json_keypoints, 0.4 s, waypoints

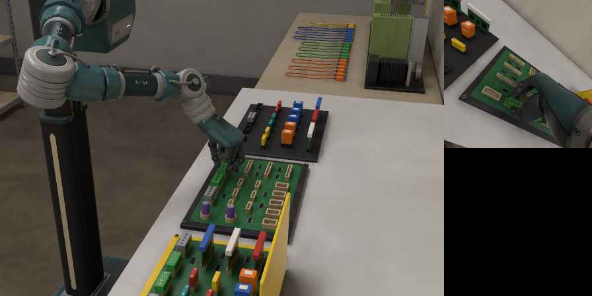R 471 -228 45, -6 5 -100, 100 -1 -6, 16, tips 15 27 124, 26 57 126, 7 58 125, -10 43 56, -22 42 51. Base. Camera 791 -1431 697, -24 87 -44, 96 26 0
{"arm": {"points": [478.9, -234.2, 164.6, 453.6, -227.6, 46.1, 489.1, -228.2, 43.9], "thumb": [14.8, 27.2, 124.4], "index": [26.4, 57.2, 125.8], "middle": [7.0, 58.3, 125.4], "ring": [-10.3, 43.1, 56.4], "little": [-21.7, 41.6, 51.3]}, "base": [0.0, 0.0, 0.000]}

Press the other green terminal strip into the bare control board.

{"arm": {"points": [477.8, -221.5, 183.9, 446.3, -215.0, 65.9, 493.6, -215.8, 62.8], "thumb": [14.8, 21.1, 124.2], "index": [26.0, 68.5, 125.3], "middle": [6.9, 67.8, 124.8], "ring": [-10.3, 43.1, 59.4], "little": [-21.7, 40.6, 54.3]}}
